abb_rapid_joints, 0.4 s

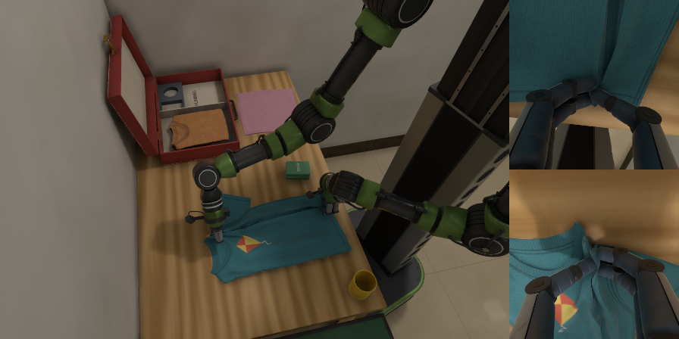R joints 5 20 64 40 -79 93, 596 -201 16, 0 0 -100, -25 -97 0, 0, tips 0 -6 139, 12 11 143, -12 11 143. L joints -56 -10 100 32 -64 124, 236 -108 15, 0 0 -100, -25 -97 0, 0, tips 0 4 138, 12 -8 142, -12 -9 142. Torso joints 673. Base. Camera 756 299 1050, -30 -51 -80, -87 50 1
T_ROB_R: MoveAbsJ [5.4,20.0,63.7,40.1,-79.4,92.8], vmax, fine, tool0;
T_ROB_R: g_MoveTo 0.1;
T_ROB_R: Set_thumb [0.0,-6.5,138.8];
T_ROB_R: Set_index [11.5,10.9,142.9];
T_ROB_R: Set_middle [-11.5,10.6,142.7];
T_ROB_L: MoveAbsJ [-56.4,-10.4,100.0,32.0,-64.1,124.4], vmax, fine, tool0;
T_ROB_L: g_MoveTo 0.0;
T_ROB_L: Set_thumb [0.0,4.1,137.8];
T_ROB_L: Set_index [11.5,-8.2,141.9];
T_ROB_L: Set_middle [-11.5,-8.9,141.8];
Set_torso [672.7];
Set_base [0.0,0.0,0.0];

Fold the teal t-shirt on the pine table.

T_ROB_R: MoveAbsJ [5.0,20.1,63.3,40.1,-78.9,93.0], vmax, fine, tool0;
T_ROB_R: g_MoveTo 16.7;
T_ROB_R: Set_thumb [0.0,-19.1,145.5];
T_ROB_R: Set_index [11.5,17.2,146.7];
T_ROB_R: Set_middle [-11.5,18.0,146.4];
T_ROB_L: MoveAbsJ [-55.7,-10.9,100.4,32.3,-64.4,123.7], vmax, fine, tool0;
T_ROB_L: g_MoveTo 16.5;
T_ROB_L: Set_thumb [0.0,18.5,145.2];
T_ROB_L: Set_index [11.5,-17.6,146.9];
T_ROB_L: Set_middle [-11.5,-18.2,146.8];
Set_base [0.1,0.0,0.0];
